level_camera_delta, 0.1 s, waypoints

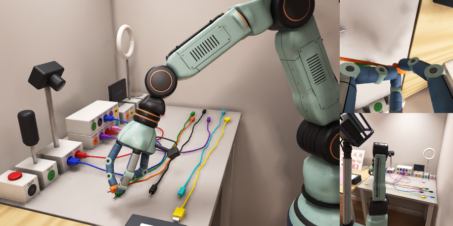R -120 385 578, -39 85 -35, -64 -52 -57, 6, tips 0 -7 131, 12 5 146, -11 5 146. Base. Camera 446, -1 35 94, 100 2 0

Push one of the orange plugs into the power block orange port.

R485490515501527500494t500502499i483492489m513494492 B501500500
